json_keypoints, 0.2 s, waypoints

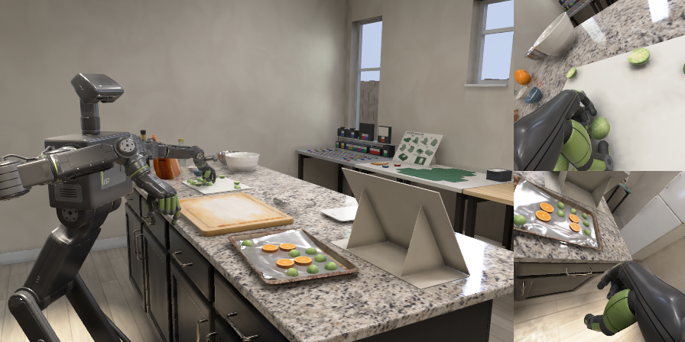R 427 -283 171, 0 0 -100, 100 0 0, 30, tips 15 15 125, 15 78 125, 7 44 74, -9 41 66, -21 39 60. L 142 876 6, 1 -1 -100, -17 -98 1, 29, tips 16 -17 107, 16 -77 107, 6 -43 74, -10 -40 66, -21 -39 59. Base. Camera 975 -1395 534, -24 95 -18, 97 24 0
{"right": {"points": [427.5, -282.4, 290.8, 401.9, -283.0, 170.9, 452.1, -282.9, 170.7], "thumb": [15.5, 15.5, 124.9], "index": [15.3, 77.6, 125.5], "middle": [6.6, 43.9, 74.3], "ring": [-9.5, 40.5, 66.0], "little": [-21.0, 38.7, 59.9]}, "left": {"points": [141.3, 877.0, 126.0, 137.9, 852.2, 6.2, 146.4, 900.0, 5.9], "thumb": [15.7, -16.6, 106.7], "index": [16.5, -76.8, 107.0], "middle": [6.5, -43.3, 74.3], "ring": [-9.6, -40.3, 65.8], "little": [-21.2, -38.7, 59.2]}, "base": [0.0, 0.0, 0.000]}

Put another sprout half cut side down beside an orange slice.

{"right": {"points": [427.4, -282.6, 290.8, 401.8, -283.3, 170.9, 451.9, -283.1, 170.7], "middle": [6.5, 44.1, 73.7], "ring": [-9.5, 40.6, 66.0], "little": [-20.5, 38.7, 59.2]}, "left": {"points": [140.6, 877.4, 124.1, 137.8, 856.3, 4.2, 144.9, 896.6, 4.0], "thumb": [17.7, -26.6, 106.7], "index": [17.5, -66.8, 108.0], "middle": [6.5, -43.3, 74.4], "ring": [-9.7, -40.2, 65.8], "little": [-20.6, -38.9, 58.5]}, "base": [-0.1, 0.1, 0.000]}
